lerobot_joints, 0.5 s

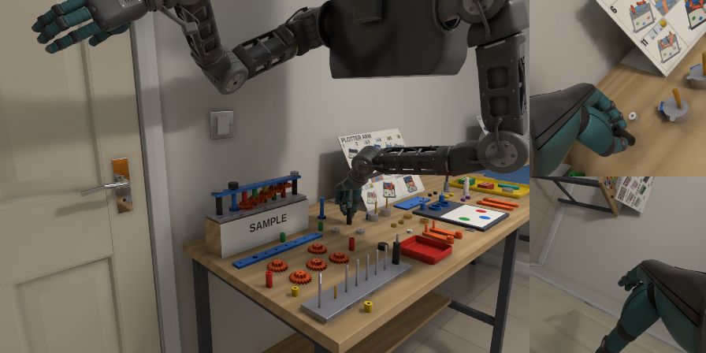R joints 63 11 -46 79 0 -80 -29, 744 -135 534, 53 -72 -44, 75 64 -15, 96, tips 15 -12 123, 21 106 124, 4 106 125, -13 107 122. L joints -12 14 -82 98 9 -50 -34, -42 -143 43, 0 0 -100, 33 94 0, 12, tips 15 -33 125, 24 -60 126, 6 -60 125, -10 -40 66. Torso joints 634. Base. Camera 923 579 451, -62 -75 -23, -77 64 -2
{"right_j1.pos": 63.2, "right_j2.pos": 10.6, "right_j3.pos": -45.6, "right_j4.pos": 79.3, "right_j5.pos": -0.3, "right_j6.pos": -79.6, "right_j7.pos": -29.4, "right_grip.pos": 100, "right_thumb_x.pos": 15.0, "right_thumb_y.pos": -12.0, "right_thumb_z.pos": 123.1, "right_index_x.pos": 21.1, "right_index_y.pos": 105.6, "right_index_z.pos": 124.2, "right_middle_x.pos": 3.9, "right_middle_y.pos": 106.3, "right_middle_z.pos": 125.3, "right_ring_x.pos": -12.5, "right_ring_y.pos": 106.7, "right_ring_z.pos": 121.6, "left_j1.pos": -12.4, "left_j2.pos": 13.5, "left_j3.pos": -82.2, "left_j4.pos": 97.9, "left_j5.pos": 9.4, "left_j6.pos": -50.4, "left_j7.pos": -34.2, "left_grip.pos": 13, "left_thumb_x.pos": 14.5, "left_thumb_y.pos": -32.8, "left_thumb_z.pos": 124.7, "left_index_x.pos": 24.1, "left_index_y.pos": -60.2, "left_index_z.pos": 126.1, "left_middle_x.pos": 6.0, "left_middle_y.pos": -59.6, "left_middle_z.pos": 125.5, "left_ring_x.pos": -10.0, "left_ring_y.pos": -40.1, "left_ring_z.pos": 65.6, "t1.pos": 633.8, "forward.pos": 0.0, "left.pos": 0.0, "turn_left.pos": 0.0}

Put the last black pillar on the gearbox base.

{"right_j1.pos": 63.2, "right_j2.pos": 10.6, "right_j3.pos": -45.6, "right_j4.pos": 79.3, "right_j5.pos": -0.2, "right_j6.pos": -79.7, "right_j7.pos": -29.4, "right_grip.pos": 100, "right_thumb_x.pos": 14.9, "right_thumb_y.pos": -12.0, "right_thumb_z.pos": 123.1, "right_index_x.pos": 21.1, "right_index_y.pos": 105.6, "right_index_z.pos": 124.3, "right_middle_x.pos": 3.9, "right_middle_y.pos": 106.3, "right_middle_z.pos": 125.3, "right_ring_x.pos": -12.6, "right_ring_y.pos": 106.7, "right_ring_z.pos": 121.6, "left_j1.pos": -12.4, "left_j2.pos": 13.6, "left_j3.pos": -82.2, "left_j4.pos": 97.9, "left_j5.pos": 9.4, "left_j6.pos": -50.4, "left_j7.pos": -34.2, "left_grip.pos": 0, "left_thumb_x.pos": 15.8, "left_thumb_y.pos": -40.2, "left_thumb_z.pos": 122.1, "left_index_x.pos": 23.1, "left_index_y.pos": -55.2, "left_index_z.pos": 124.4, "left_middle_x.pos": 6.0, "left_middle_y.pos": -57.5, "left_middle_z.pos": 123.5, "left_ring_x.pos": -10.0, "left_ring_y.pos": -40.1, "left_ring_z.pos": 60.5, "t1.pos": 633.8, "forward.pos": 0.0, "left.pos": 0.0, "turn_left.pos": 0.0}
